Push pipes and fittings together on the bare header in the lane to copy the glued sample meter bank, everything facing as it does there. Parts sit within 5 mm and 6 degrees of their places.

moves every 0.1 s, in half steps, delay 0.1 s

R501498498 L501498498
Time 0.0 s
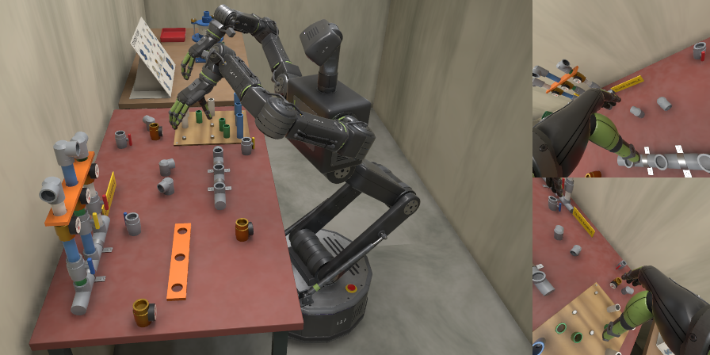C535 R443667651499600500409499458096t515488623i521606624m504606625r487607622l472604602e502649721 L444673570500600499591501542096t515512623i521394624m504394625r487393622l472396602e509645519

hold
Li501500500r500511501l500502501
Li502500500m501500500r500542494l502524507
Lm502500500r502564467l506554496
Li502500500r503552448l507562468
Lr502524453l504539454
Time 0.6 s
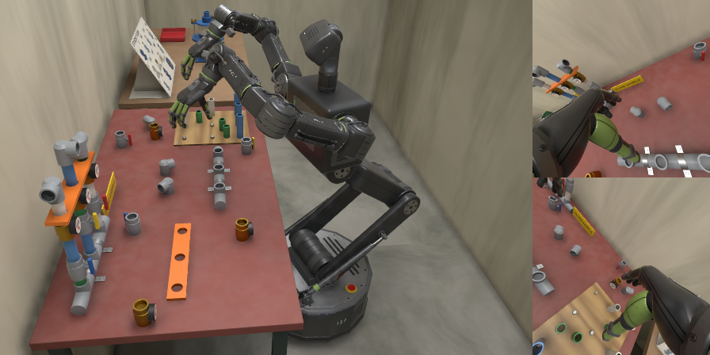C535 R443668651500600500409500458096t515488623i521606624m504606625r487607622l472604602e502649721 L444673570500600499591501542096t515512623i523395624m505394625r488436614l474421609e509645519

hold
Lr500500493l500499484
Lr500500498l501500495
Lr500500498l501501497
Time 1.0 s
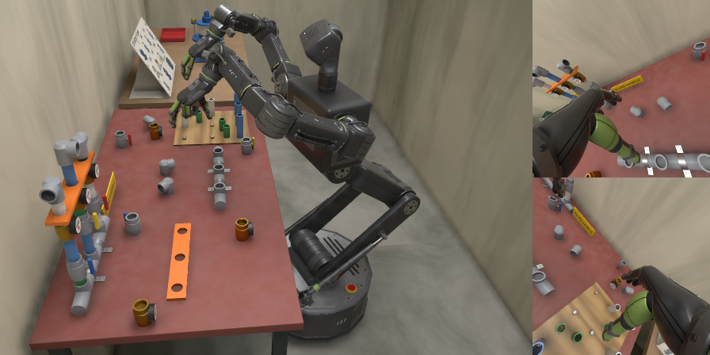C535 R443668651500600500409500458096t515488623i521606624m504606625r487607622l472604602e502649721 L444673570500600499591501542096t515512623i524395624m506394625r490460568l478461563e509645519

Ri501500500r500489501l500498501 Ll501500498
Ri502500500m501500500r500458494l502476507
Rm502500500r502436467l506446496
Rm502500500r503448447l507438468
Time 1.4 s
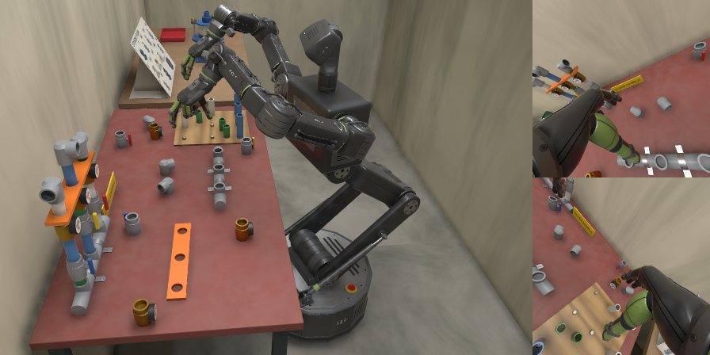C535 R443668651500600500409500458096t515488623i522605624m504606625r487591623l472598605e502649721 L444673570500600499591501542096t515512623i524395624m506394625r490460566l479461560e509645519

Ri501500500r502475456l504461454
Rl502488462
hold
Rr500501495l501500494
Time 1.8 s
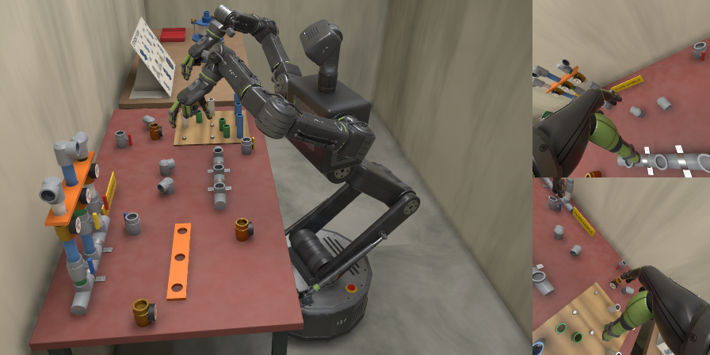C535 R443667651500600500409499458096t515488623i524605624m506606625r490539571l478539565e502649721 L444673570500600499591501542096t515512623i524395624m506394625r490460566l479461560e509645519

Rr500500498l500500498
Rr500500498l500500499
Rr500500498
Rr500500498e498502503 Le498496499
Rr500501499
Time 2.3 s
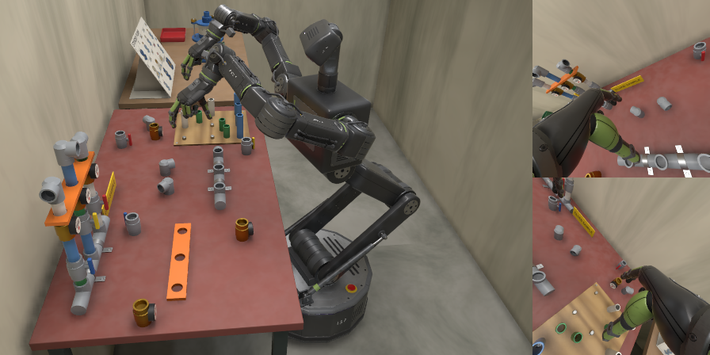C535 R443667651500600500409500458096t515488623i524605624m506606625r490539568l479539560e502649721 L444673570500600499591501542096t515512623i524395624m506394625r490460566l479461560e509645519

Rr500501499e496500505 L501500498e497494498
Le497492498
Re495500506 Le498490496
R502500497e494502505 Le497492498
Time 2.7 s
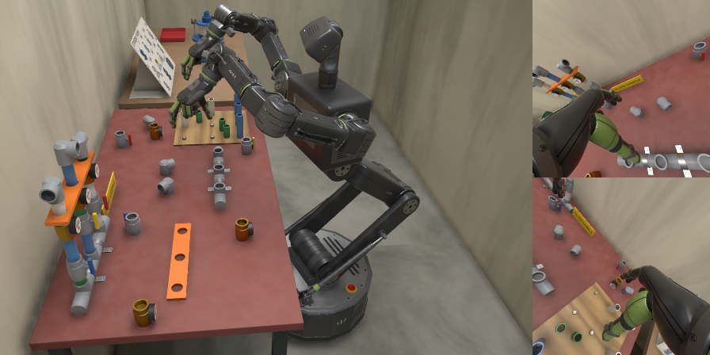C535 R443667651499600500409499458096t515488623i524605624m506606625r490540566l479539560e502648722 L444673570500600499591501542096t515512623i524395624m506394625r490460566l479461560e508643519

Re494502505 Le497490498
Re494502505 Le498490496
Re494502505 Le498490496
Re491502505 L504500498e495488496
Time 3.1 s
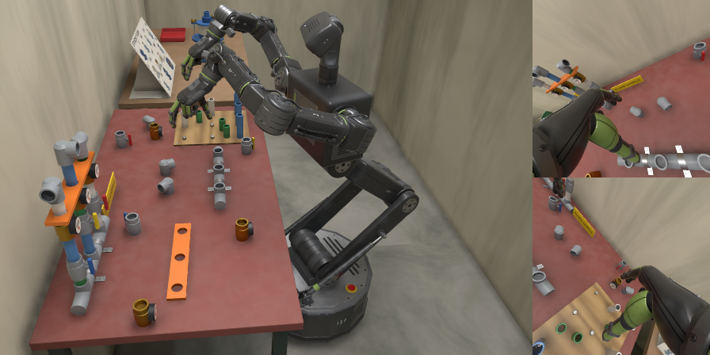C535 R443668651500600500409499458096t515488623i524605624m506606625r490540566l479539560e500648723 L444673570500600499591501542096t515512623i524395624m506394625r490460566l479461560e508641518

Re489504507 Le495486496
Re488506506 Le495486496
Re486510505 Le497486498
Re485512503 Le497484498
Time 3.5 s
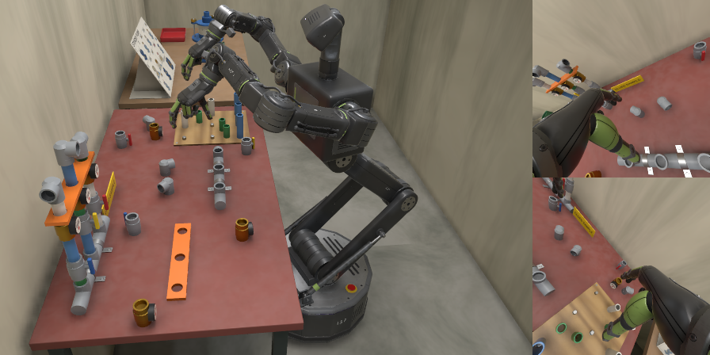C535 R443668651500600500409500458096t515488623i524605624m506606625r490540566l479539560e498648724 L444673570500600499591501542096t515512623i524395624m506394625r490460566l479461560e507638516

Re485514503 Le495486496
Re490508503 Le495484496
Re502488504 Le495484496
R502496497e518466506 Le495484496
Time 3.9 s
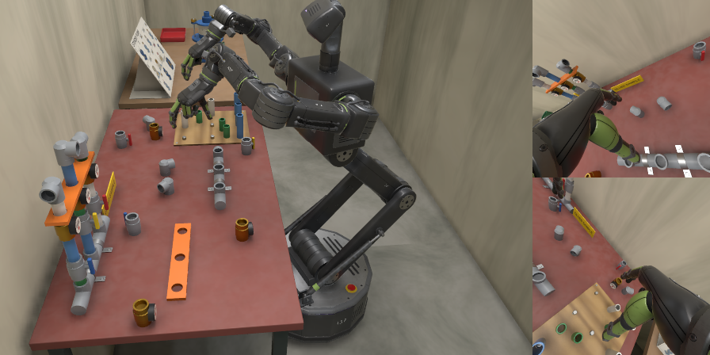C535 R443668651500600499409499459096t515488623i524605624m506606625r490540566l479539560e495650724 L444673570500600499591501542096t515512623i524395624m506394625r490460566l479461560e507635515

Re527452508 Le496484499
R504498498e528450507 Le496484499
Re525450507 Le496484499
Re522452504 L503498500e496484499
